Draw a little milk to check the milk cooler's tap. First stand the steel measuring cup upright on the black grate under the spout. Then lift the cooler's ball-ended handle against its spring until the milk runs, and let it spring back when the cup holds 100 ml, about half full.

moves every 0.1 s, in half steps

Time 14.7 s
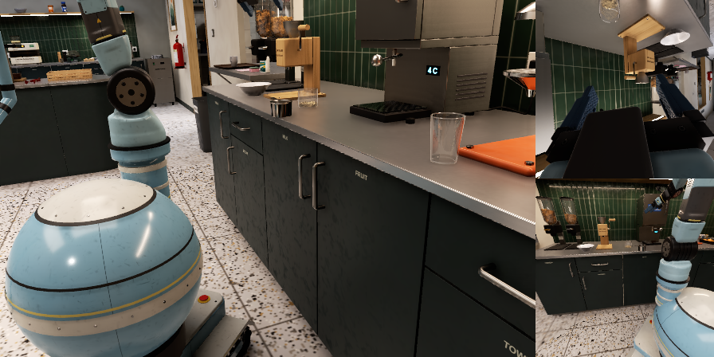C519 R501477612537554576408511536094e376407557

R500498500
R501506507496500500500
R503516517489500499500
R504532531481498497500
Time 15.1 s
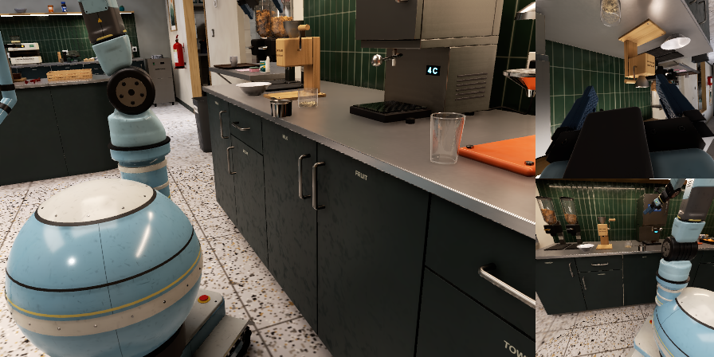C519 R502480614537558573408514536094e377407557

R504550545472496497500
R505560552465496498500
R505560552463496497500
R507560548463494497500
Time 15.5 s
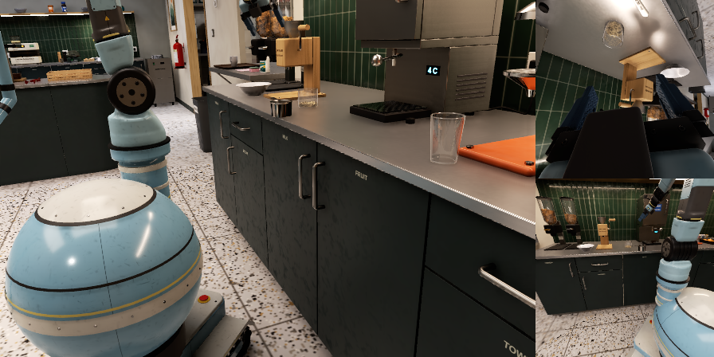C519 R503491624536572559407523529094e383406561

R506560546462494499464
R506558541463494502500
R505554538463492502500
R504552533463492502500
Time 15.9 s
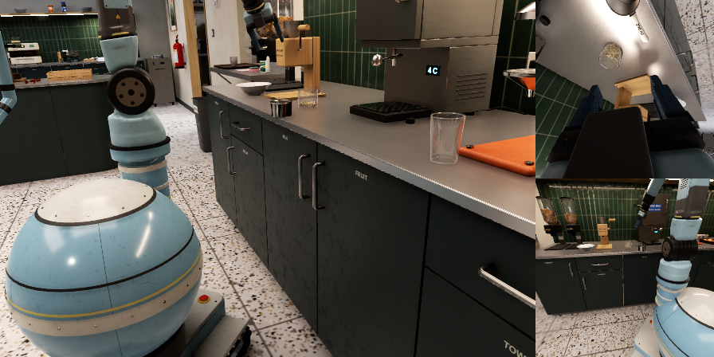C519 R504506634533587536406529514074e395405567

R503550530462492504500
R503548526462490505500
R504546522463490506500
R502544519463490506500
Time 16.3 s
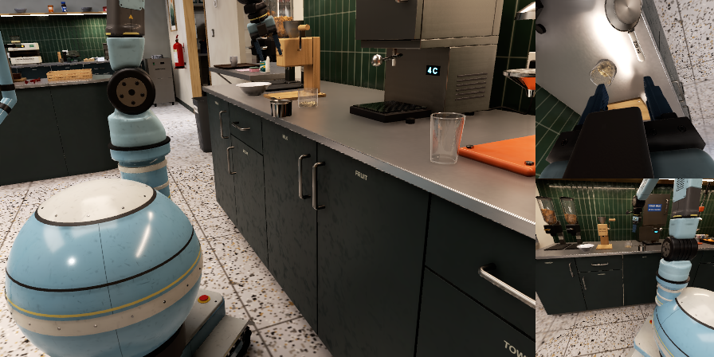C519 R505515640528595516404528501058e410406573

R502540514465490507500
R501538512464490509500
R501536507463490511500
R500536504465490512500
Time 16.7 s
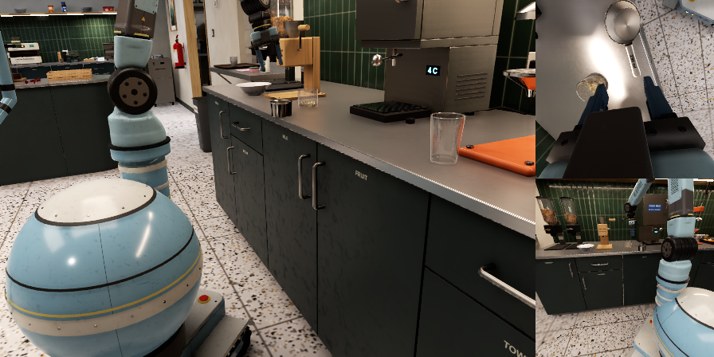C519 R505524642522597491403520487058e425409581

R500532500467490513500
R499528497467490513500
R498526495469490513500
R499520493474492512500e548522529
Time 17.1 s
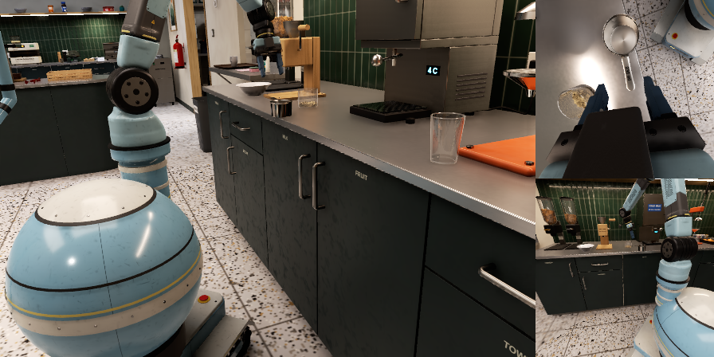C519 R505532642513593467403505475058e438414590

R500514491480494508500
R498506495488498505500
hold
hold
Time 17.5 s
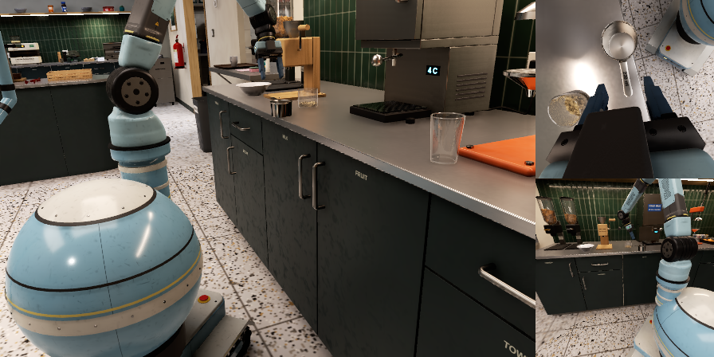C519 R505534641511591460404500474058e443416593

hold
hold
R501496498
R499496497
R499496497
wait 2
R499500497
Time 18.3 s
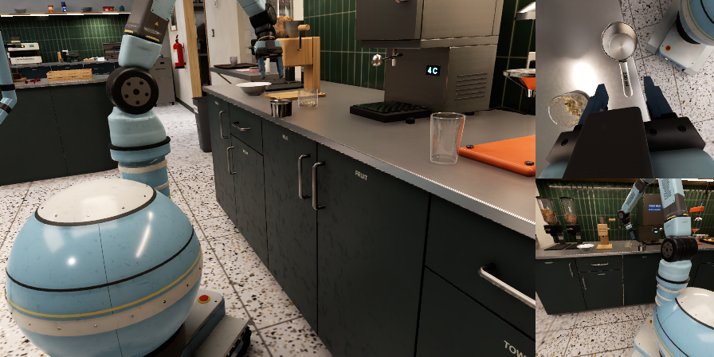C519 R505533641511591460403500474058e442416592

R502512492
R504530484
R506556474
R508574466
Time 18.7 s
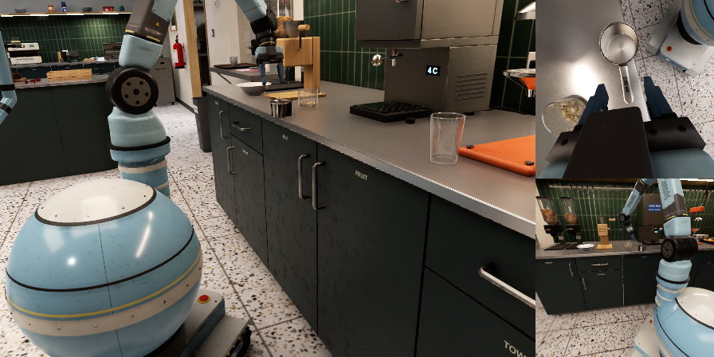C519 R506540638511591460403500474058e445418593

R509576464
R507566468502498501500e536518504
R505552476e532516503
R504538479500500500500e524514505
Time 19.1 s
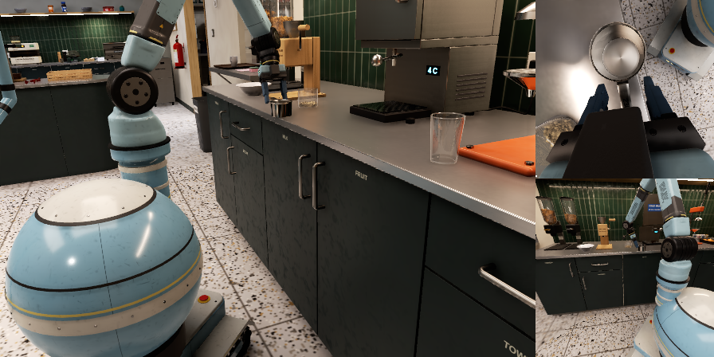C519 R508556631511591460404500473058e452421595

R502518492
hold
hold
hold
R501498498500500500460
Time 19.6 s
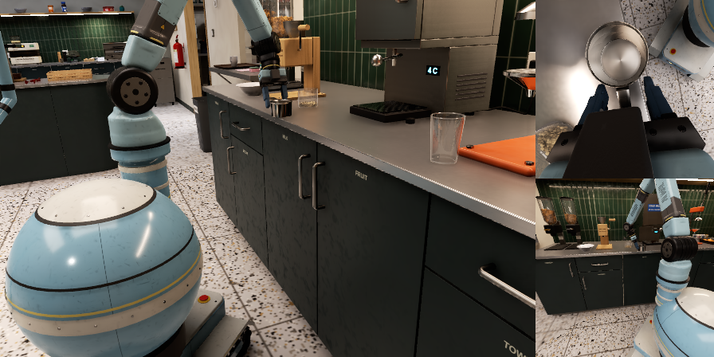C519 R508558630511591460404500473058e454422596

R501498498500500500460
R498498499500500500460
R498498499500500500460
R500498500500500500460
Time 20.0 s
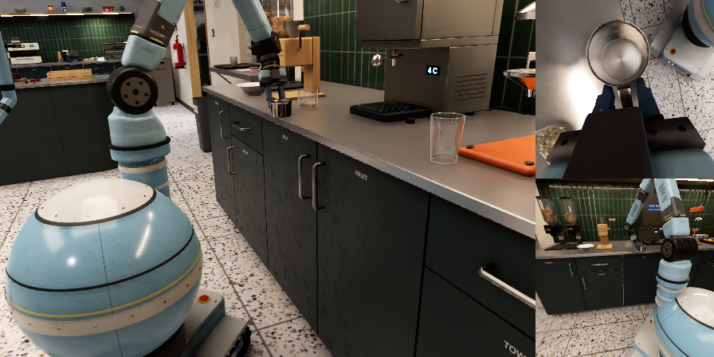C519 R508558630511591460404500473032e454422596

R501496498500500500463
hold
hold
R500488500
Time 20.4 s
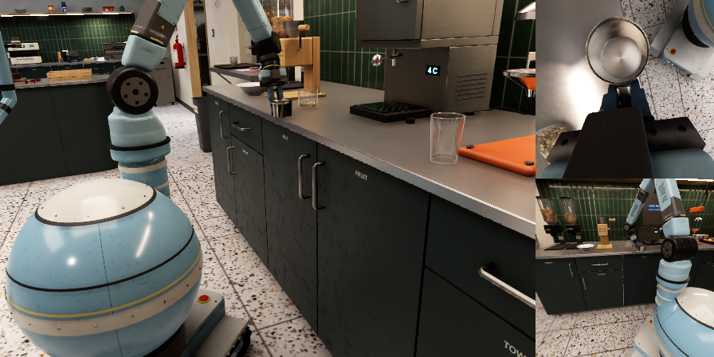C519 R508558630511591460404500473021e454422596

R504472497
R512452490500492500500
R524432479500478500500
R540428464500460500500
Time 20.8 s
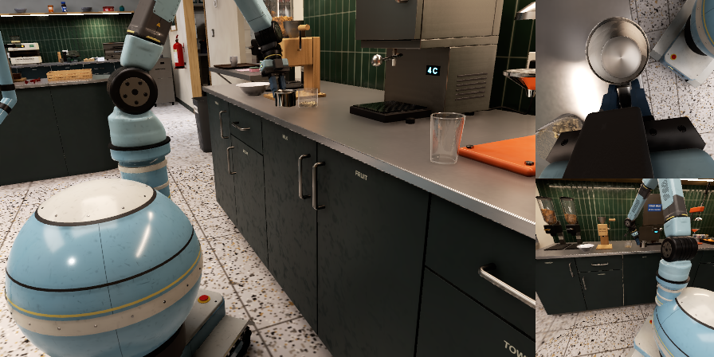C519 R512547627515591462407500462021e448419591

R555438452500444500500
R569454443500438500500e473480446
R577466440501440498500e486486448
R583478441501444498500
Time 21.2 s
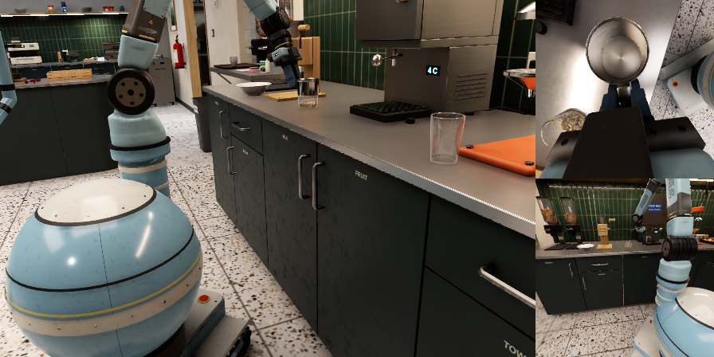C519 R526539617529591471429500430021e442414580

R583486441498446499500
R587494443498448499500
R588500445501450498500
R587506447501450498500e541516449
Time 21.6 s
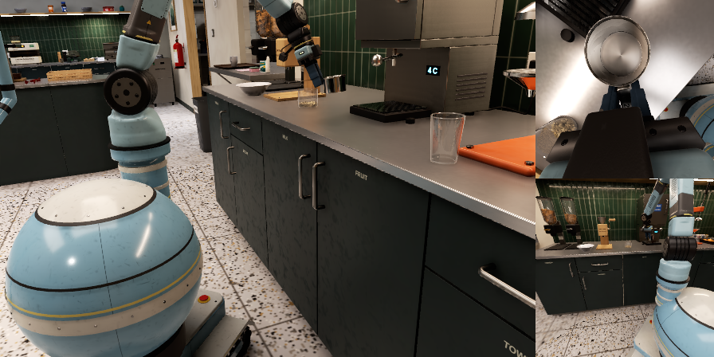C519 R544538605538591484461500408021e446415572

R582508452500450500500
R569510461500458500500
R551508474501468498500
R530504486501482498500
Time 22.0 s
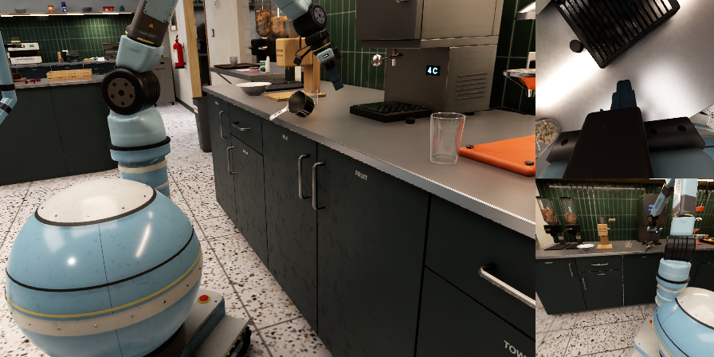C519 R560541596541591497493500400000e455419561

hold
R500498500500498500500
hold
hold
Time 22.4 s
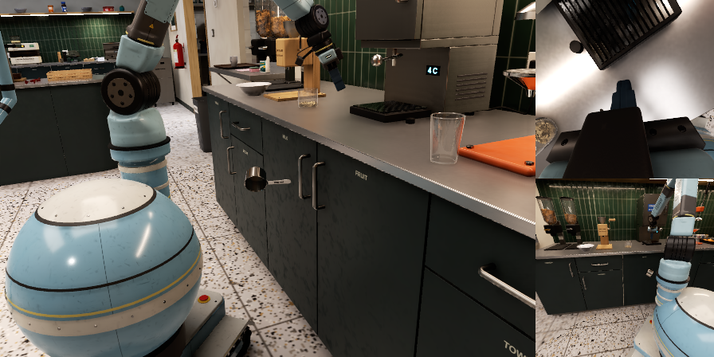C519 R561541596541591498495500400000e456420560

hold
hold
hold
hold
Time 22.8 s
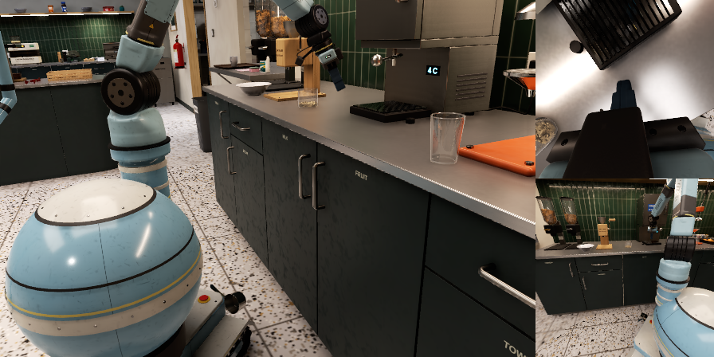C519 R561541596541591498495500400000e456420560

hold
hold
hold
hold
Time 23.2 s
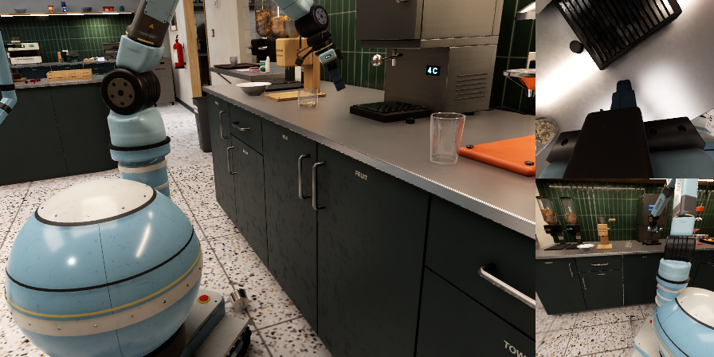C519 R561541596541591498495500400000e456420560

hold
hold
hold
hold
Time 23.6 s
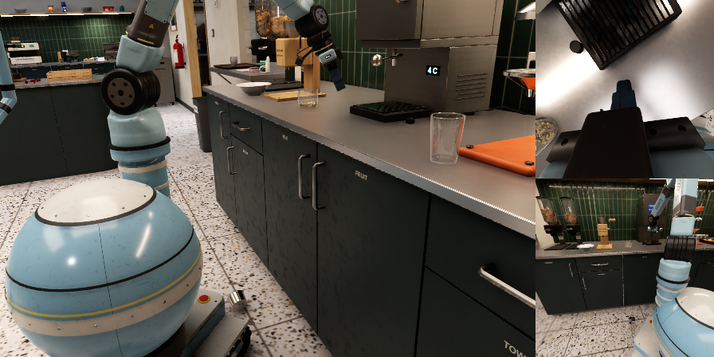C519 R561541596541591498495500400000e456420560

hold
hold
hold
R487496513502498501540
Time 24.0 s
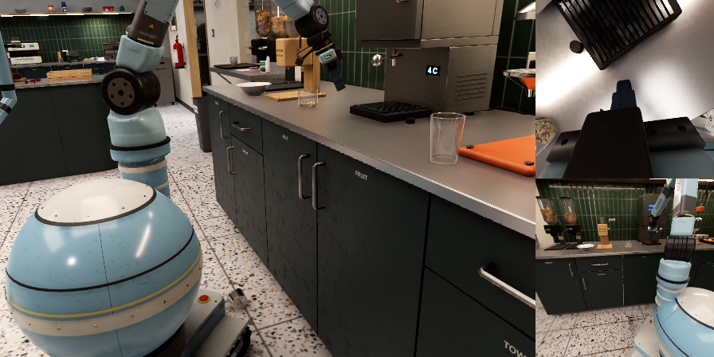C519 R561541596541591498495500400000e456420560

R470494530502496501540
R451492549502492501540
R436492564504490502540
R429492574506488501540
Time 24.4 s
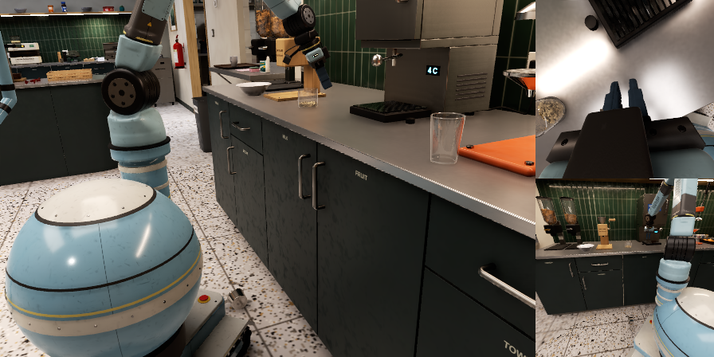C519 R549540608540591503501503400020e451417563

R424490580505488503540e464484513
R422490580505488503540
R423492578505488503540
R421492577505486503540
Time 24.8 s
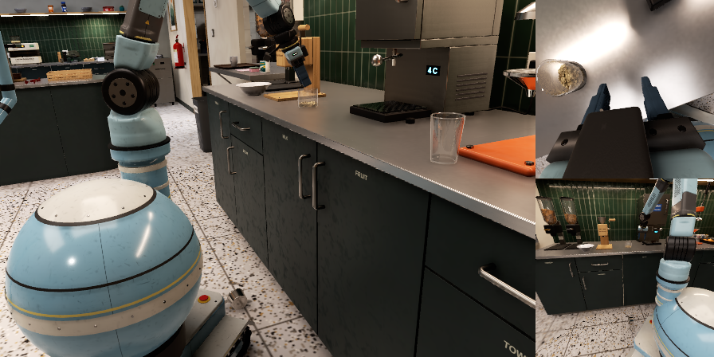C519 R532538625538592510510506401056e443413567

R421492577505486503540
R419492576505486503533
R418494575505486503500e474492512
R415494572505486503500
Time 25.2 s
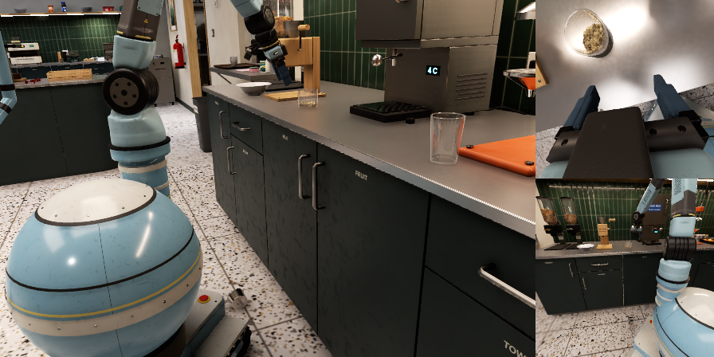C519 R517537640536592516519510402088e435411571

R416496570505486503500
R413498571505486503500
R412498568505486503500
R411500565505484503500
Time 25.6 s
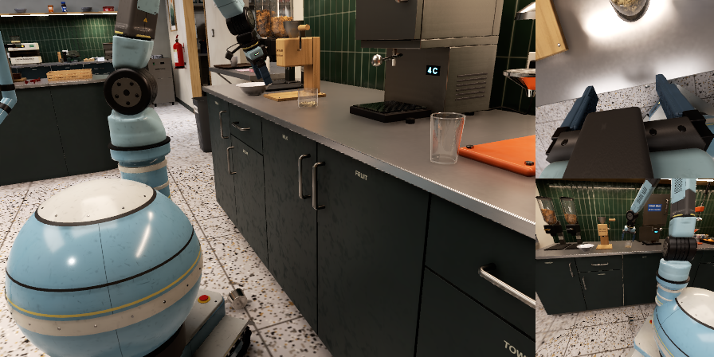C519 R495537656532592524531514406094e429409575

R409502562504482502500
R406502558503482504500e487498512
R406502558503482504500e492500512
R406506554503482504500e490500515
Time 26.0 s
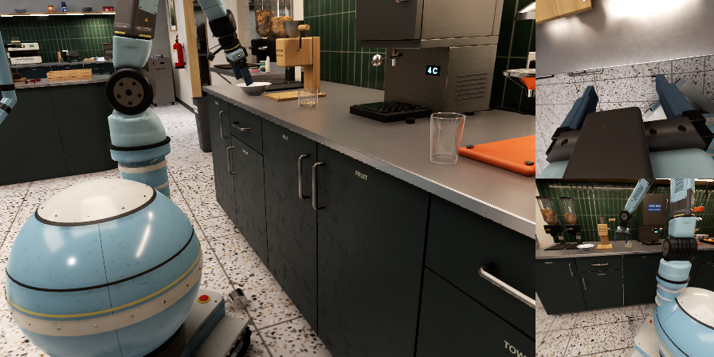C519 R475538669527592530543516411094e425408578

R401508551504482502500e489500517
R399510546504482502500
R399512541501480503500
R397514540501478503500
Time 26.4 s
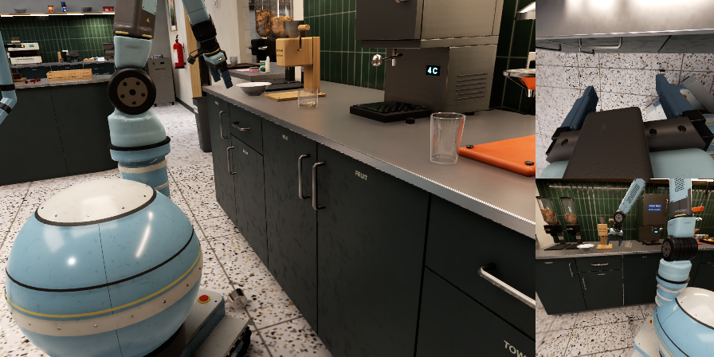C519 R453541679521592534555518418094e422408582

R398514538502480501500
R396514538502480501500
R397514536501480503500
R400514535501480503500e505508534
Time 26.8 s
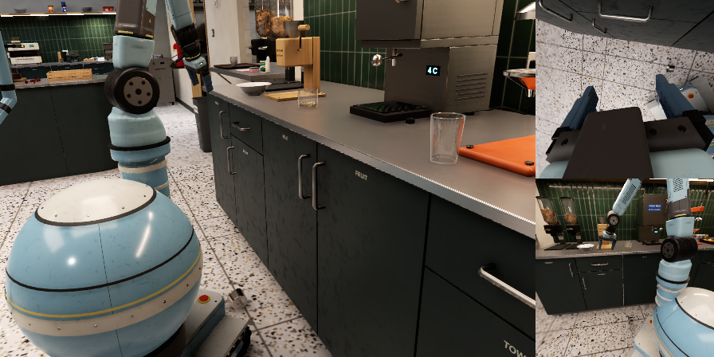C519 R431545687515591538566519427094e420409588

R408512532501480503500
R428510524501486503500
R449506517502490501500
R473502509
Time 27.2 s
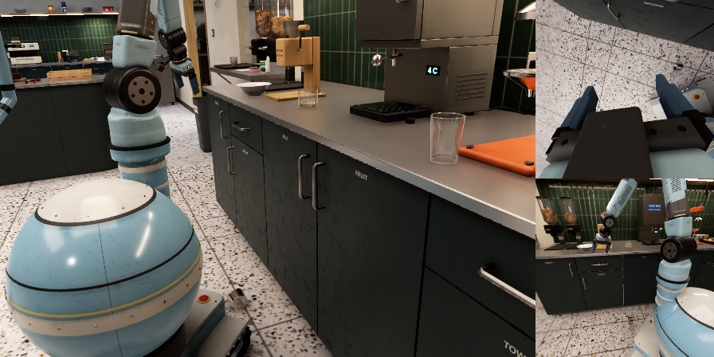C519 R416547692510591540573520435094e419410594

hold
hold
hold
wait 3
R502500501499502502500
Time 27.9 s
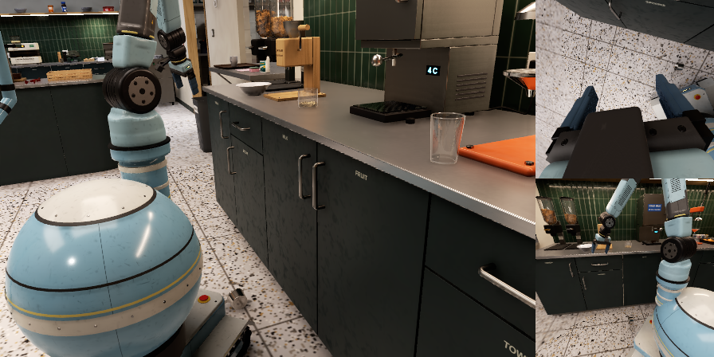C519 R416547692510591540573521435094e419410595

R504504502498504504500
R505508503497506505500
R506510501497508505500
R510514503498510508500
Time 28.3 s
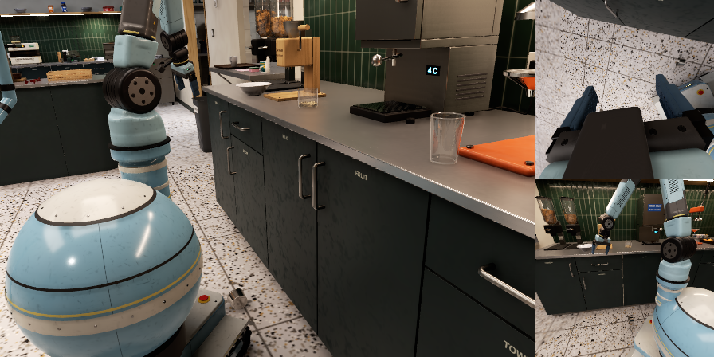C519 R417550692508592537568522430094e422412597

R511518505497514510500
R513522506495516511500e518512527
R511526505495516511500
R516532504495518511500
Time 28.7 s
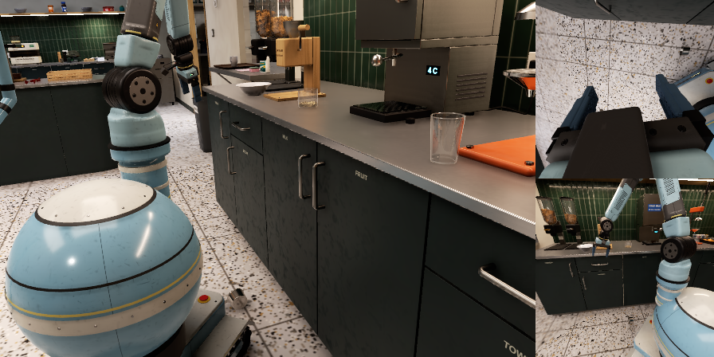C519 R420556694505594533557525422094e427414603

R518538504494522513500
R517542506493524514500e525522544
R520548505493526514500e523526547
R521552504491528513500e524528550
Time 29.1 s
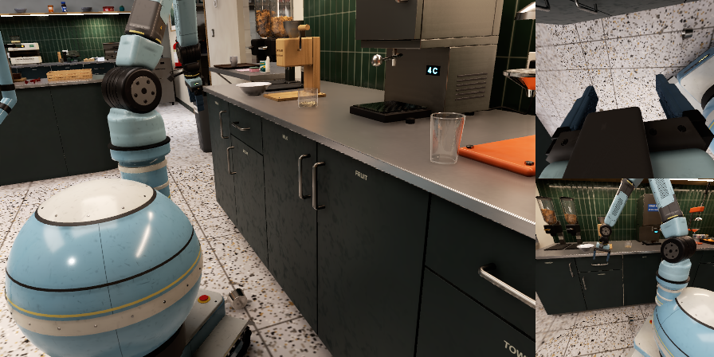C519 R424566695501596527539525411094e432419612

R522556500488530514500e525532553
R522562500488530514500e526536555
R523568498487532512500e524542559
R525572495486534511500e522544563
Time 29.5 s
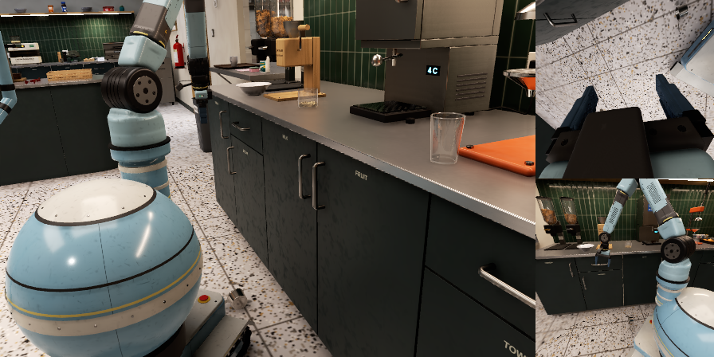C519 R429581695496598518515519403094e438427624

R524576492486534511500e517548564
R527582491487534509500e515552568
R525584490486534506500e513558569
R525586490487532504500e510560570
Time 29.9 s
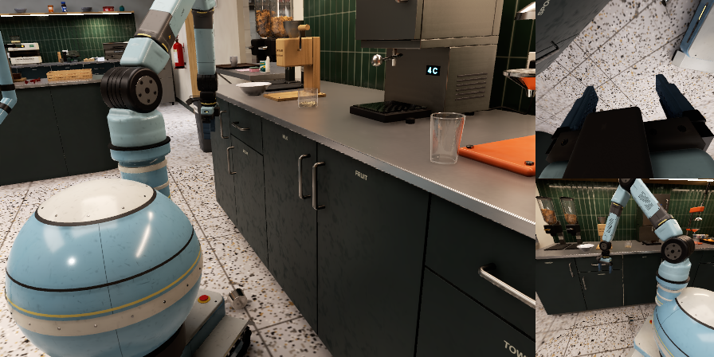C519 R435599694494599509488508401094e442439638

R523588489487528503500e506564568
R520588492488524501500e504568567
R514588494490522502500e503572566
R508590497493516501500
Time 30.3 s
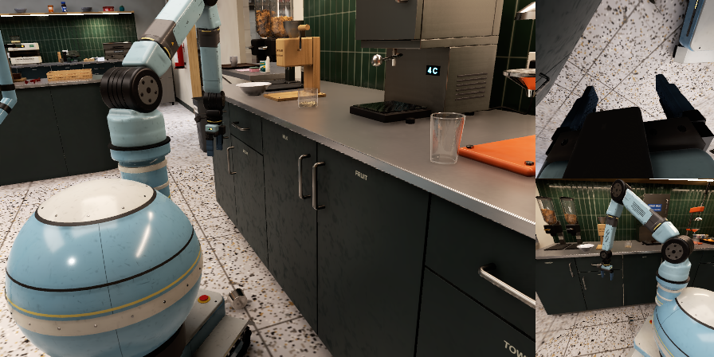C519 R439619692493600501470499404094e443453653

R504592502496510500500
R497592505498506499500
R493592505501504498500
R486594506503500499500
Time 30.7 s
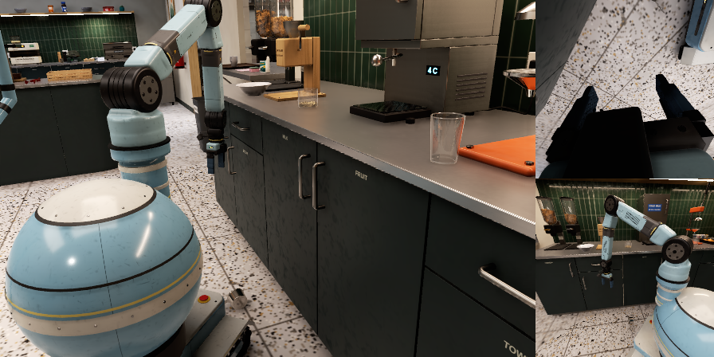C519 R438640693493600500467498406094e443471666

R486594506
R482594504504496500500
R480594499504496500500
R480594495503496499500
